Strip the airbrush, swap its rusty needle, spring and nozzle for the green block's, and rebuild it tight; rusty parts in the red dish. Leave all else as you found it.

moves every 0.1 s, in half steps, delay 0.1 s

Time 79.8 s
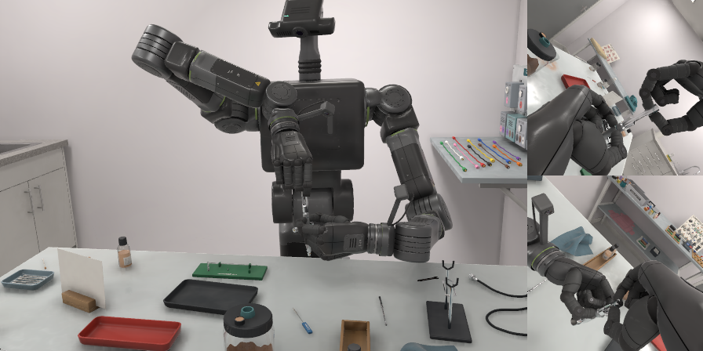C514 R516572481507599491518490402000t518535605i519557607m507543570r490540563l479539556e437497531 L515584483429489569570498571000t518465606i519445608m507455563r490457556l478458551e598604537

R503498501496430502500t501509496i500491496m500500497r500500497l500500498
R503500503496434502500i500491495m500500497l500500498
R503498501496438502500
R503498501496442502500m500500497r500501497l500501498e471552493
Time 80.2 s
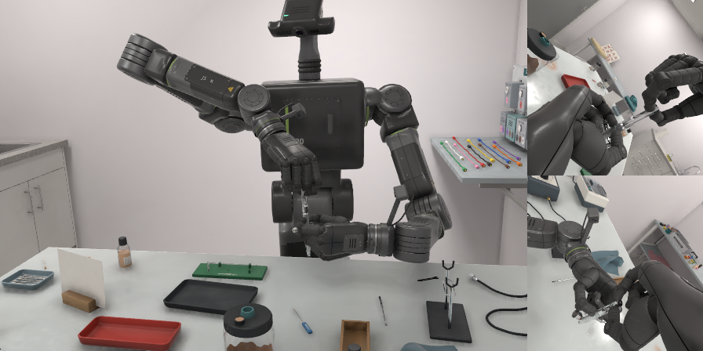C514 R516572481510599493563488423000t518535606i518557608m507543567r490540559l479540553e428501534 L515584483429489569570498571000t518465606i519445608m507455563r490457556l478458551e598603537

R503498501494442501500e465592481
R501500502495434502500
R501498502495428502500m500501499r499501499l500501499
R503498503496426502500
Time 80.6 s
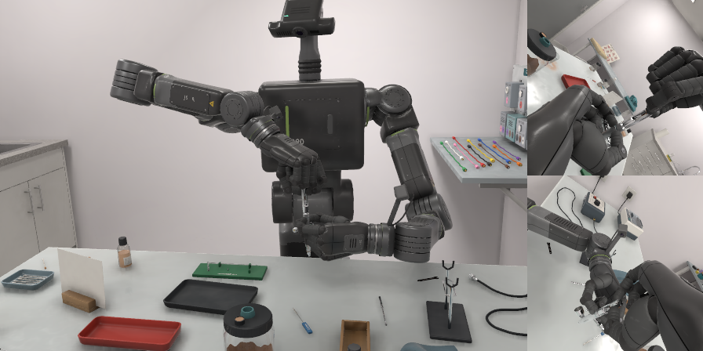C514 R517572481511599495589488457000t518535606i518557608m507543564r490541557l479541551e423516531 L515584483429489569570498571000t518465606i519445608m507455563r490457556l478458551e598603537

R504498505496424500500
R504498505494424501500m500501499r500502499
R504498505495426502500e550528460
R504498505495426502500
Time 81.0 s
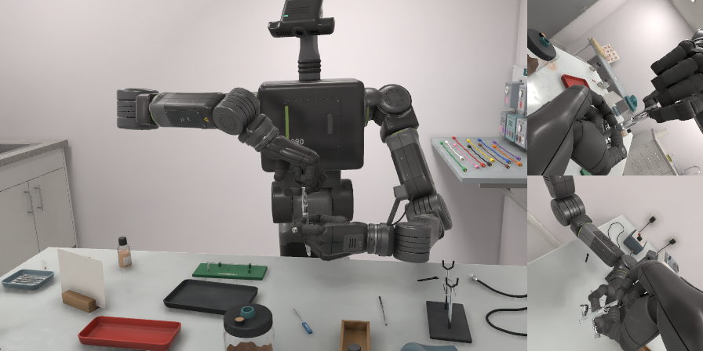C514 R517572481513599498599488508001t518535606i518557608m507545563r490542556l478541551e427529525 L515584483429489569570498571000t518465606i519445608m507455563r490457556l478458551e598603537

R504498505495426502500
R503500503495428502500e571508462
R503498503495428502500
R502498505495426502500
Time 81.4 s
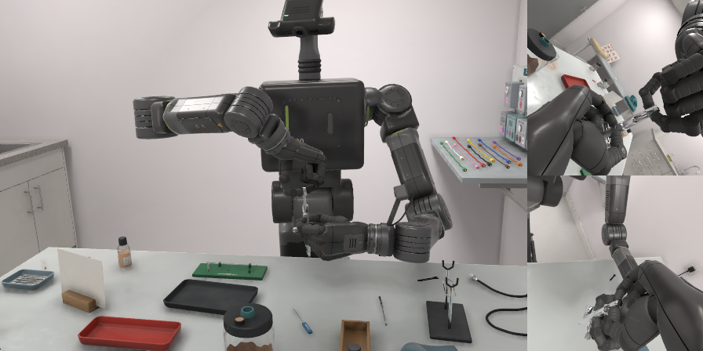C514 R517572482512599501581490557001t518535606i518557608m507545562r490543556l478541551e439532517 L515584483429489569570498571000t518465606i519445608m507455563r490457556l478458551e598603537

R501498506495426504500e580490473
R500498504495426504500e579480480
R502498504495430504500
R500498504495440502500
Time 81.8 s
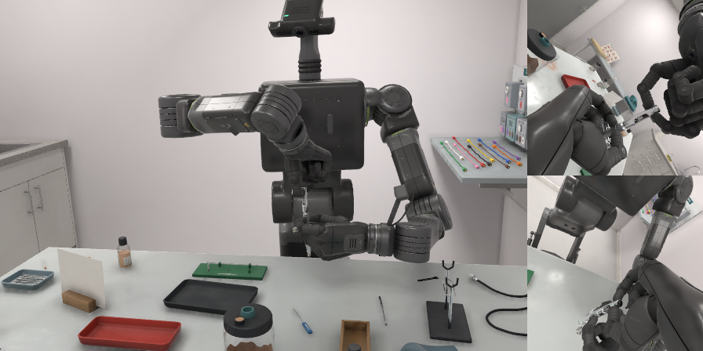C514 R517572482510599504541493591001t518535606i518557608m507545562r490543556l478541551e454531512 L515584483429489569570499571000t518465606i519445608m507455563r490457556l478458551e598604537

R500498504495456502500
R499498503497476503500
hold
R499498503498498501500
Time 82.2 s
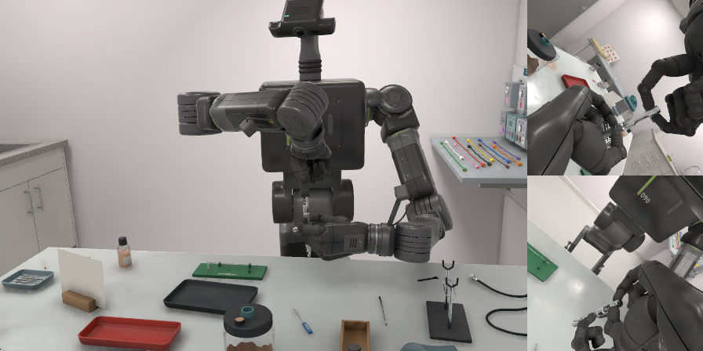C514 R517572483507600504510495599001t518535606i518557608m507545562r490543556l478541551e463530510 L515584483429489569570499571000t518465606i519445608m507455563r490457556l478458551e598604537

hold
hold
R499500503498502501500t500505498i501495498
R499500503497508499500t500500499i500499500e490492502
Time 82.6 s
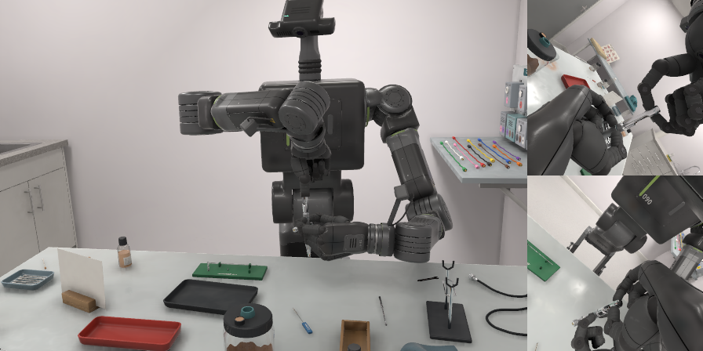C514 R517572483507600504509496600001t518535606i518557608m507545562r490543556l478541551e463530510 L515584483429489569570499571000t518465606i519445608m507455563r490457556l478458551e598604537

R499498503499520498500t500499500i500501500
R499498503502534499500t500498500i500502500
R499498503504556498500t500497501i500503500
R498498501505578498500t500496501i499503500e425504518
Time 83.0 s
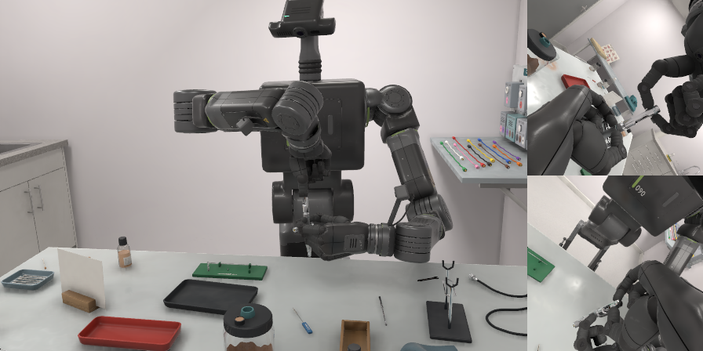C514 R518572483507600502522496597003t517534606i518558608m507545562r490543556l478541551e460529511 L515584483429489569570499571000t518465606i519445608m507455563r490457556l478458551e598604537

R497498499505596498500t500496500i499503500
R497498499507608497500 L497498503501502502500
R498498501507610497500t500501499i500502499m500499505r500499502l500499501e395496549
R498498501505612498500i500502500m500499506r500498506l500498505e407476552 L499498503502500504500
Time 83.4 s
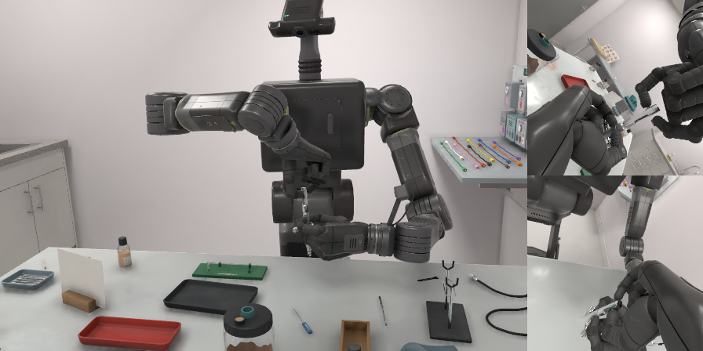C514 R518572482509600501576492564009t517529607i518561608m507545562r490543556l478541551e442530516 L515584483429489570570499571000t518465606i519445608m507455563r490457556l478458551e598603537

R499496503505608498500m500500506r500498504l500499504 L500498504
R499496503504600498500m500500506r500498506l500500505e444446551 L500498504502500504500
R501498502504590500500m500500505r500499505l501499504e471424543
R501496502503576501500m500499505r500499505l501499504e494412536 L501498502501500502500
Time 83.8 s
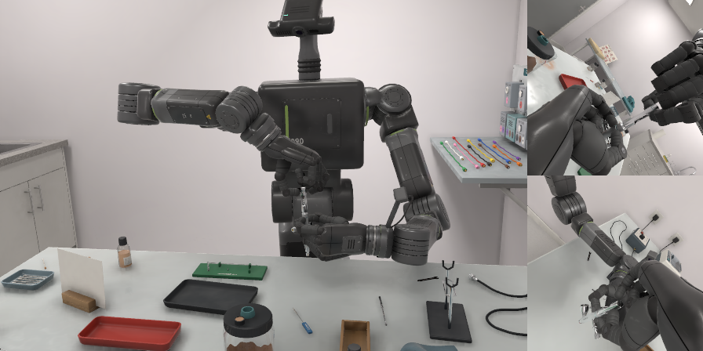C514 R517572482509600498599490493008t517531606i518563608m507544569r490541561l478540555e426523527 L514584483430486570570499571000t518465606i519445608m507455563r490457556l478458551e597604538

R501496502502568499500r500500502 L501496502501500502500
R501498502502564499500r500500501e527406527
R501498502503560501500 L502498504501500502500
R501496502503558501500e542432516
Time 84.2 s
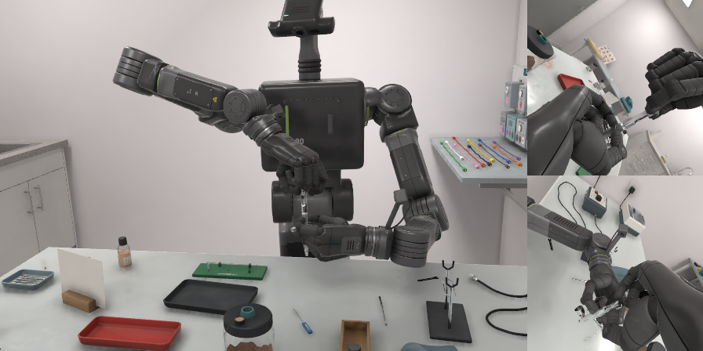C514 R516572481507600495583491445007t517531606i518563608m507543574r490540565l479539559e427504533 L514584483430485570571499571000t518465606i519445608m507455563r490457556l478458551e596604538

R502498504503558501500e527474501 L501498502501500502500
R500498504503566501500e514510483 L499498503501500502500
R498496501501582502500e525520467 L496496502501500502500
R498498501500598500500 L499498503501500502500
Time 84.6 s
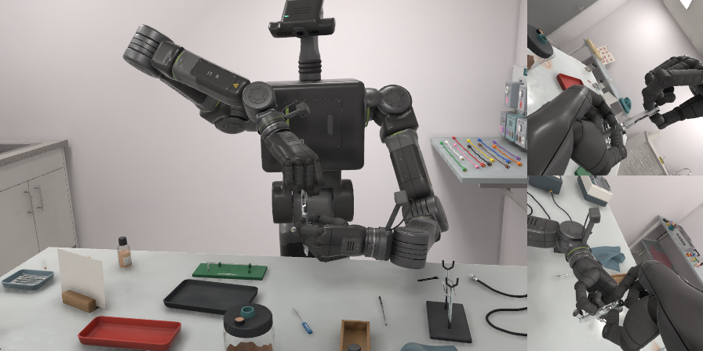C514 R516572482504600495553493416007t517531606i518563608m507543574r490540566l479539559e433497534 L514584484430483570571500571000t518465606i519445608m507455563r490457556l478458551e596605538

R501498502500608500500 L501498502
R504496505501608502500e611470468 L503498503501500502500
R504496505501590502500
R502498505501566502500
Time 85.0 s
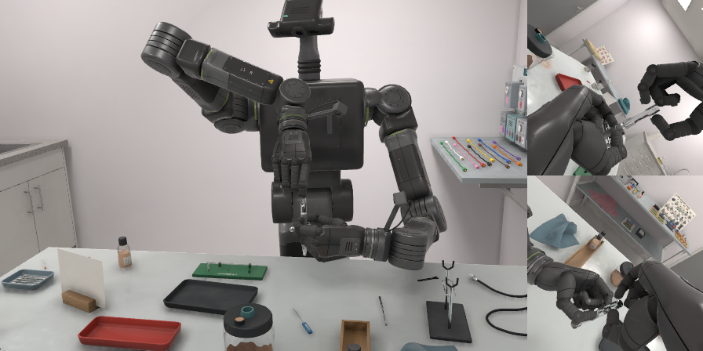C514 R515572482500600494484494402007t517531606i518563608m507543574r490540566l479539559e448495527 L514584483430482569571500571000t518465606i519445608m507455563r490457556l478458551e596605538

R498500505500536500500
hold
hold
R499498503
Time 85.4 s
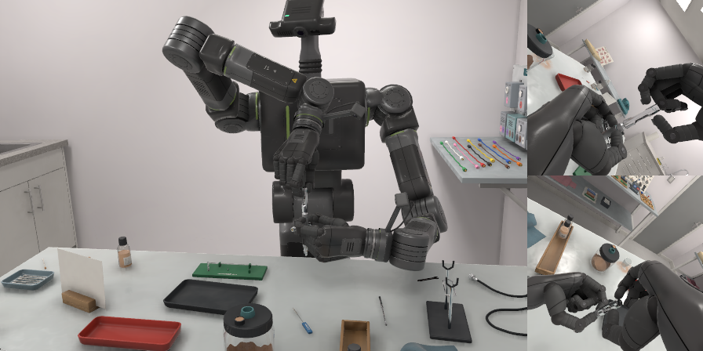C514 R516572482498600494455494411007t517531606i518563608m507543574r490540566l479539559e457494525 L514584483430482569571500571000t518465606i519445608m507455563r490457556l478458551e595605538

hold
Ri500498500
Rt500505501i500495500
R498498501503498501500i500495500
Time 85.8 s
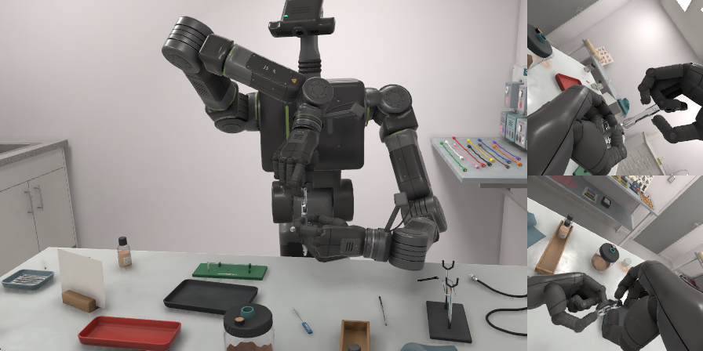C514 R516572482498600494455494411007t517531606i518563608m507543574r490540566l479539559e457494525 L514584484430482569571500571000t518465606i519445608m507455563r490457556l478458551e595605538

R498498501503494501500t500504500i501495500
R499498503502490499500i501494500
R499498503499482498500t500498499i500498499e483500505
R501498502499470498500t500501498i500497497m500500498r500500499l500500499
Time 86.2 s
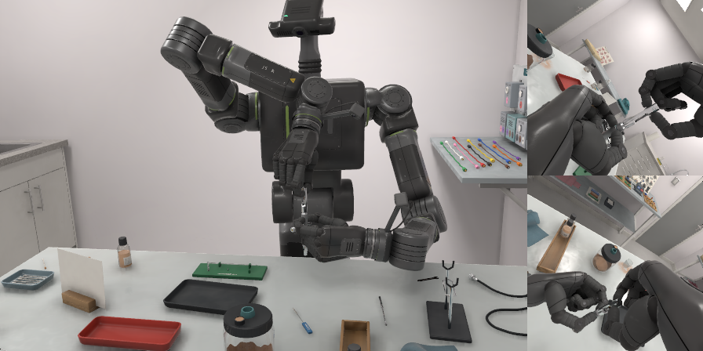C514 R516572482498600495458495409001t517535607i519558609m507543574r490540566l479539559e456494525 L514584483430482569571500571000t518465606i519445608m507455563r490457556l478458551e596605538

R501498502500454500500t501505496i501496496m500500497r500500497l501500497
R500498500500438500500t501506497i501495497m500500497e437512515
R500496500499430498500t501507498i501494498m500500497r500500497
R498496501499428498500m500500497r500500497l501500498
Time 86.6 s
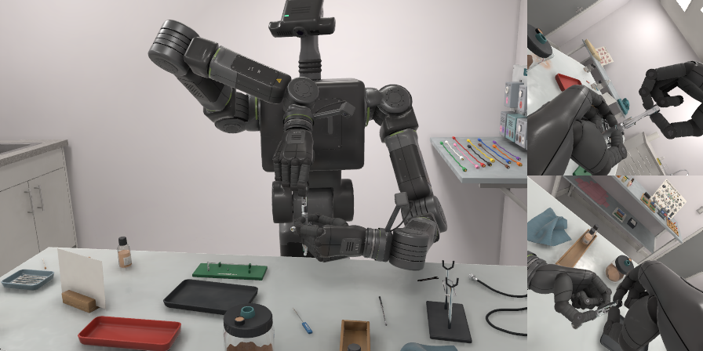C514 R516572482499600495488495401000t518535605i519557607m507543572r490540563l479539557e447495527 L514584484430482569570500571000t518465606i519445608m507455563r490457556l478458551e596605538

R499498503499428498500i501493497m500500497l500500498e435528520 L499498503
R501498502497428499500t501507497m500500497r500500497l500500498
R503498501500426500500m500500497r500500497l500500498
R503498501500426500500
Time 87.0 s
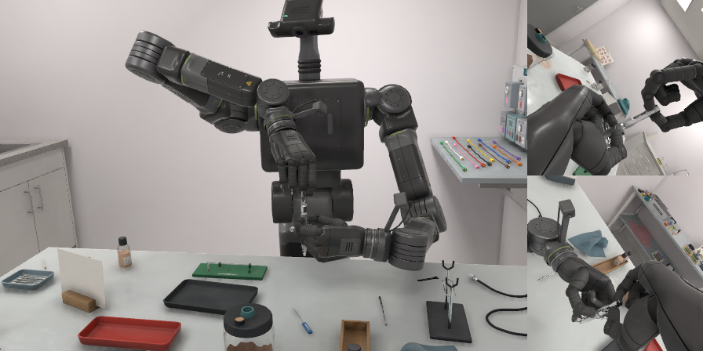C514 R516572482503600495539494408000t518535606i518556608m507544568r490540560l479539554e433500531 L514584484430482569570500571000t518465606i519445608m507455563r490457556l478458551e596605538

R503496501499428498500m500500497r500501498l500501498
R503496501497432499500e468560492
R503498501497432499500
R503498501500428500500m500501498r499501499l500501499
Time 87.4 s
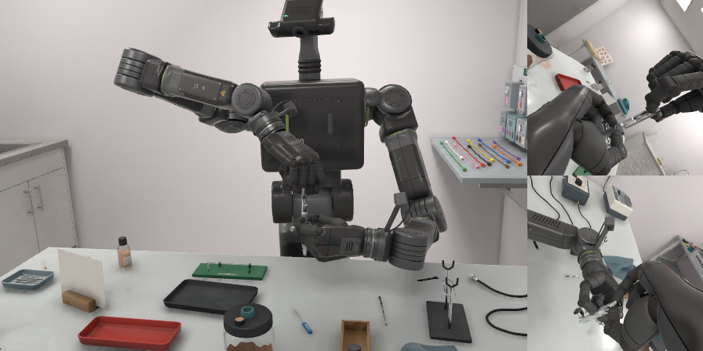C514 R516571481505600497579494439000t518535606i518556608m507544565r490541558l479540552e426510532 L514584484430482569570500571000t518465606i519445608m507455563r490457556l478458551e596605538

R503498503500426500500
R504498505499426498500
R504498505497426499500r500501499l500501499
R504498505497424499500
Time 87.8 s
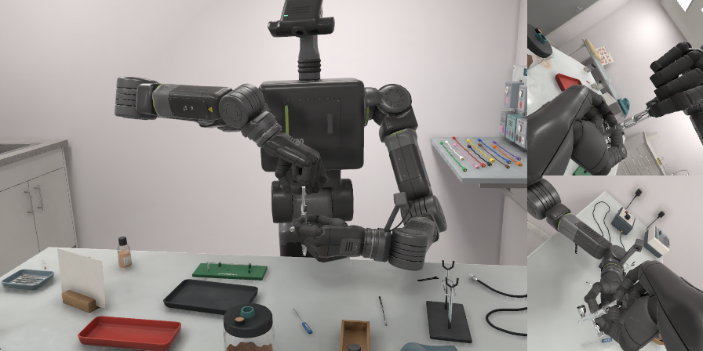C514 R517571481507600500599493484001t518535606i518556608m507545563r490541557l478541551e426524526 L514584483430482569571500571000t518465606i519445608m507455563r490457556l478458551e596605538

R503498503498426501500e550526465
R503498503500428500500
R503496503500426500500
R502498505500426500500e572508466
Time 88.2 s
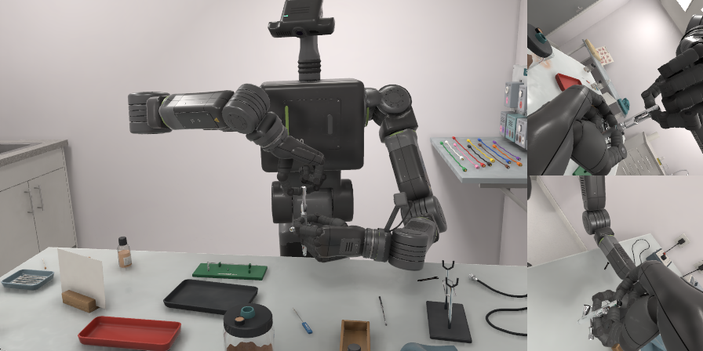C514 R517571482507600503593493536001t518535606i518556608m507545563r490542556l478542551e435530519 L514584484430482569571500571000t518465606i519445608m507455563r490457556l478458551e596605538

R502498505498426501500
R500498504498428501500e579496471
R500500504498428501500e581490475 Lt501480489i505521482
R500498504498428501500
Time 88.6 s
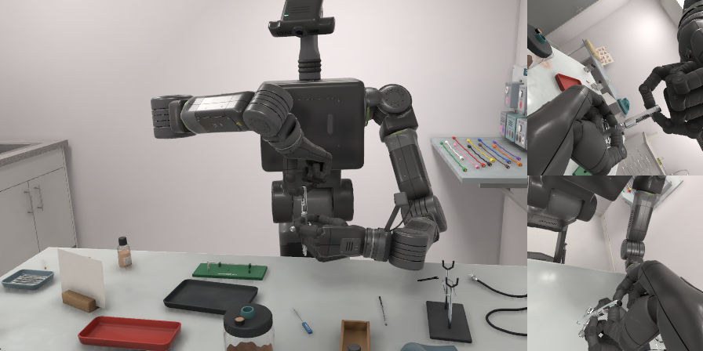C514 R517571482505600506562493578001t518535606i518556608m507545563r490542556l478542551e450532513 L514584484430482569571500571000t518465606i519445608m507455563r490457556l478458551e596605538

R500496504498426501500
R501500506498428501500e572468494
R500498504500436500500e571432503
R499496503498446501500e566424510
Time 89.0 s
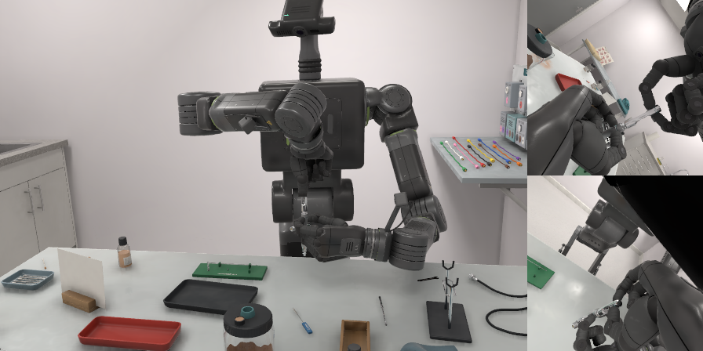C514 R517571483502600507515493599001t518535606i518556608m507545563r490542556l478542551e465528510 L514584483430482569571500571000t518465606i519445608m507455563r490457556l478458551e596605538

R499494503498462501500e549446511
R499496503500480500500
R496496502
R496496502e505494502
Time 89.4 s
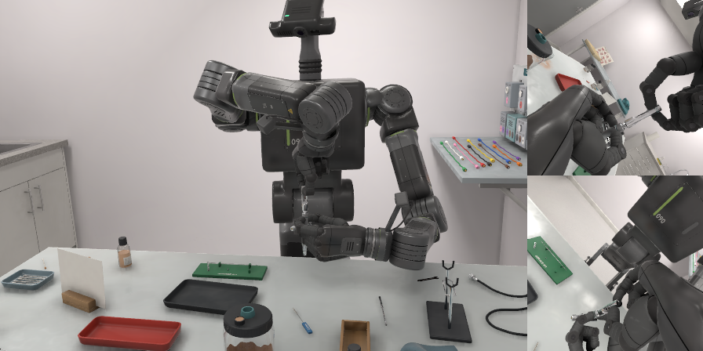C514 R517571483500600507486493599001t518535606i518556608m507545563r490542556l478542551e475517512 L514584484430482569571500571000t518465606i519445608m507455563r490457556l478458551e596605538

hold
hold
hold
hold
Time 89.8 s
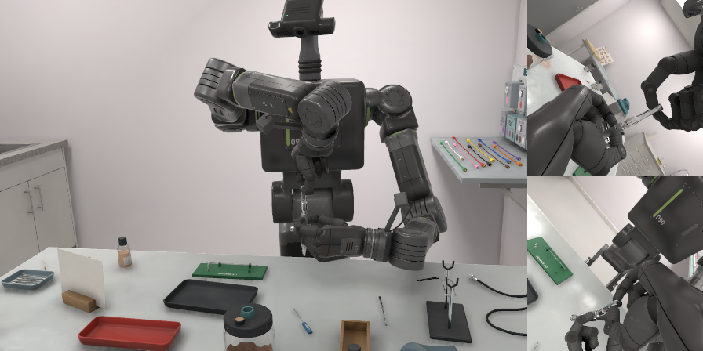C514 R517570483500600507486493599001t518535606i518556608m507545563r490542556l478542551e475516512 L514584483430482569571500571000t518465606i519445608m507455563r490457556l478458551e596605538

R499498503
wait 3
R498496505
hold
hold
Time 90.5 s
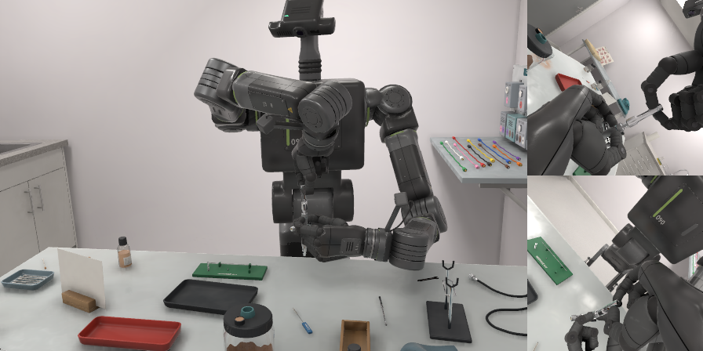C514 R517570483500600507486493599001t518535606i518556608m507545563r490542556l478542551e475516512 L514584484430482569571500571000t518465606i519445608m507455563r490457556l478458551e596605538

hold
R499498503498502501500t501504499i501496498
R499498503498506501500t500501500i500499500
R499498503498518501500t500499500i500501500
R499498503500534500500t500498500i500502500
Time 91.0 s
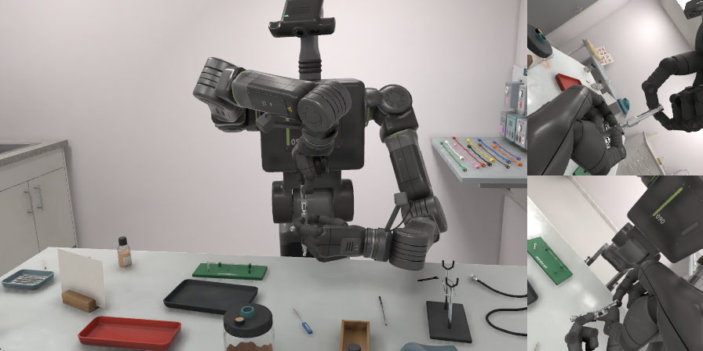C514 R517570483500600506488494599001t518535607i519557608m507545563r490542556l478542551e474515512 L514584484430482569571500571000t518465606i519445608m507455563r490457556l478458551e596605538

R501500502499558498500t500497500i500502499e446520496
R500500500499578498500t500497501i499503500e418536497
R498500501500592500500t500497500i499505500m500500502r500499502l500499501e398534508
R496500502502602499500m500499503l500499502e388538515
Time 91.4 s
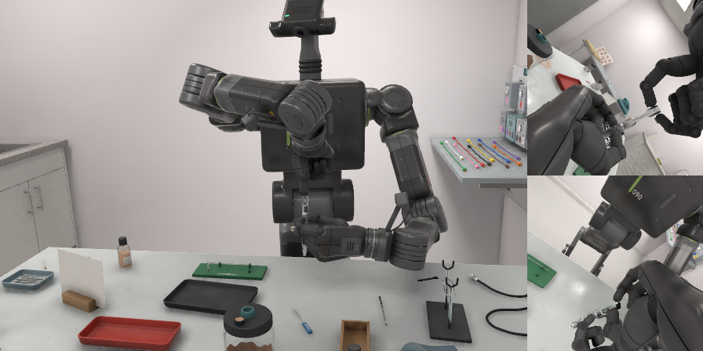C514 R518570483502600505526494596005t518532607i518559608m507545563r490542556l478542551e464519512 L514584483430482569571500571000t517465606i519445608m507455563r490457556l478458551e596605538

R498498501501606497500t500500499m500500506r500499504l500499503
R497498499499608498500m500500506l501499506
R498498501500608500500m499500506r500499506l501500504
R499498503500606500500m499499505l500500503
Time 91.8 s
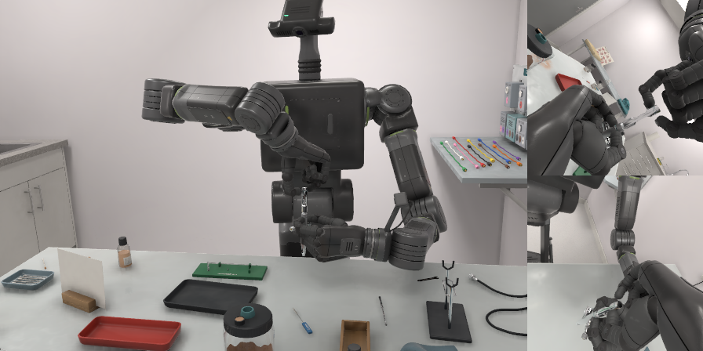C514 R517571482505600503584494553008t518530606i518563608m507544568r490541560l478540554e441523518 L514584483430482569571500571000t517465606i519445608m507455563r490457556l478458551e596605538

R500498500499602498500m500500502r500500504l500500502e437452554
R500498500499600498500m500500502r500500502
R501498502499588498500m500500502r500500502e491410548
R502498504499576498500m500500502l501500501
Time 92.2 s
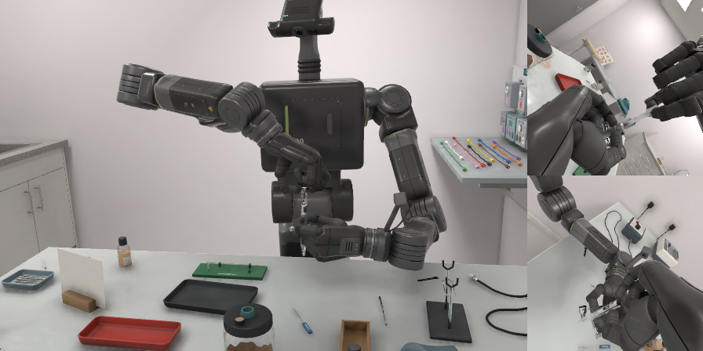C514 R516571482506600499598494483008t518531606i518564608m506544572r490540565l478540558e427514528 L514584484430482569571500571000t517465606i519445608m507455563r490457556l478458551e596605538

R502498504500568500500
R502498504500560500500l500499501e579378539
R503498501500550500500l500499501
R501498502500542500500e604404537
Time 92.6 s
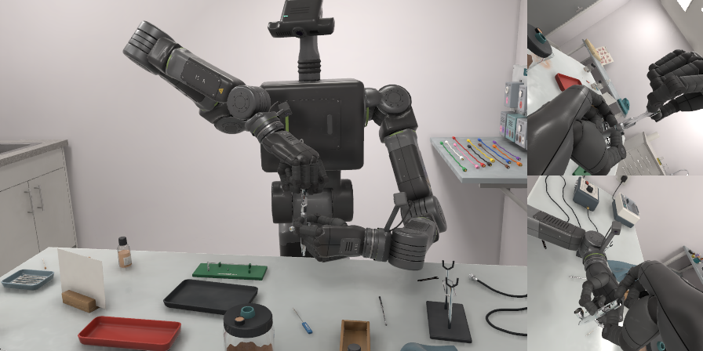C514 R516571482505600496578493438008t518531606i518564608m506543574r490540566l479540559e436491537 L514584484430482569571500571000t517465606i519445608m507455563r490457556l478458551e596605538

R499498503500538500500e583436529
R499498503502538499500e549468516
R499500503502542499500e513498499
R498500501500560500500e488522479
